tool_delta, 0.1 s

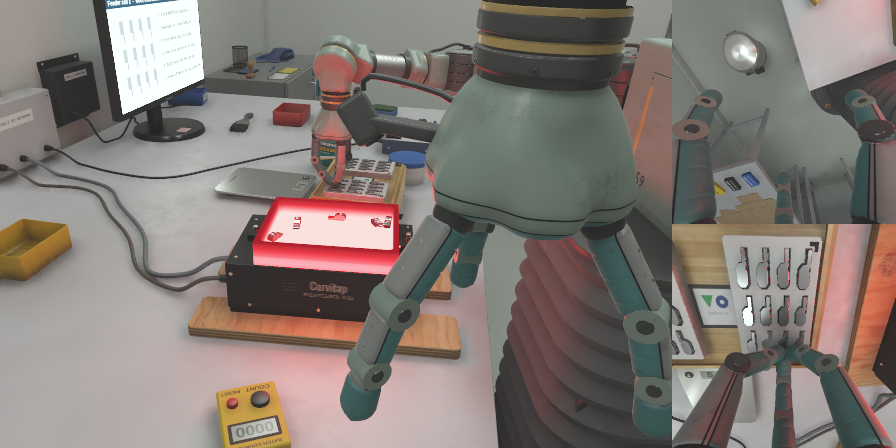R 5 407 1030, -1 100 -2, -66 -2 -75, 0, tips 0 -8 147, 6 5 147, -6 3 146. L 90 191 233, 0 100 0, 5 0 100, 142, tips 0 82 147, 71 -41 147, -71 -41 147. Base. Camera 517, 1 45 89, 100 -2 0

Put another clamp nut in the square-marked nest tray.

R500500499500500500505t500495499i505501498m495503499 L500500500 B500500500
